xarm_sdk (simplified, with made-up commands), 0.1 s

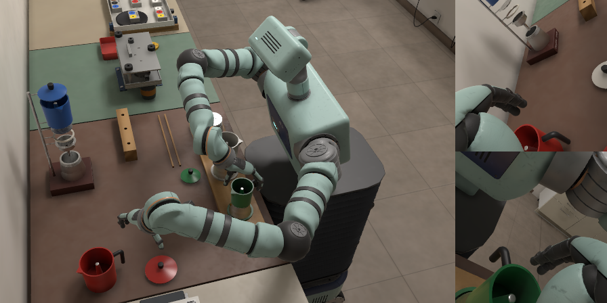R 309 169 143, -1 -1 -100, -94 35 1, 81, tips 13 -6 104, 18 88 105, 3 86 105. L 611 306 190, -1 0 -100, -62 79 0, 81, tips 13 19 99, 18 -97 100, 3 -98 101. Base. Camera 646 1019 1177, -23 -67 -70, -96 28 4
right.set_servo_cartesian([309.1, 169.2, 142.8, 179.5, -0.9, -110.2])
right.set_gripper_position(850)
right.move_thumb(12.8, -6.4, 104.3)
right.move_index(17.8, 87.8, 104.7)
right.move_middle(3.4, 86.0, 105.4)
left.set_servo_cartesian([610.9, 306.0, 190.1, 179.7, -0.6, -141.8])
left.set_gripper_position(850)
left.move_thumb(13.0, 18.8, 99.1)
left.move_index(17.7, -96.9, 99.9)
left.move_middle(3.2, -97.6, 100.9)
base.move(0.0, 0.0, 0.0)

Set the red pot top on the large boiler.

right.set_servo_cartesian([310.6, 164.9, 165.4, 179.6, -0.5, -111.7])
right.move_thumb(12.9, -8.5, 104.2)
right.move_index(17.9, 87.0, 105.3)
right.move_middle(3.4, 87.1, 105.1)
left.set_servo_cartesian([657.4, 299.3, 168.2, 179.8, 0.1, -132.3])
left.move_thumb(12.9, 18.8, 99.3)
left.move_index(17.7, -96.6, 99.9)
left.move_middle(3.3, -97.6, 100.9)
base.move(-0.2, 0.1, 0.0)
